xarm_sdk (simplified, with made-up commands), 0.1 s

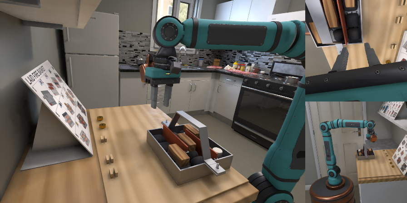R 572 -76 175, 1 0 -100, 94 34 1, 41. Camera 716 420 355, -22 -92 -32, -98 20 7
arm.set_servo_cartesian([572.4, -76.4, 174.8, 179.5, -0.1, 109.8])
arm.set_gripper_position(313)

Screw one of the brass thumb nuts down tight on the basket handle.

arm.set_servo_cartesian([648.7, -131.3, 173.5, 179.6, 0.4, 116.3])
